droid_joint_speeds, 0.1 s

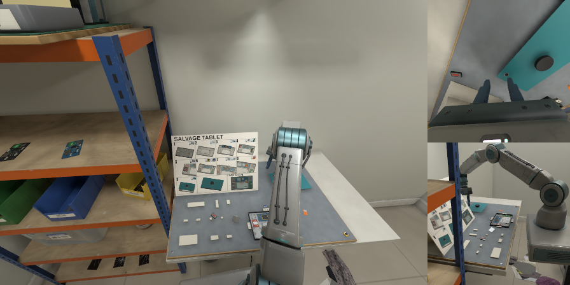R joints 26 59 -9 63 15 77 17, 589 -279 62, -19 26 -95, -81 -58 0, 38. Torso joints 506. Base. Camera 9 136 731, 79 -12 -61, -16 -99 0

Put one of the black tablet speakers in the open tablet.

[-0.07, 0.46, 0.02, -0.93, 0.31, 0.42, 0.88, 0.66, 0.001, 0.000, 0.000, 0.00]
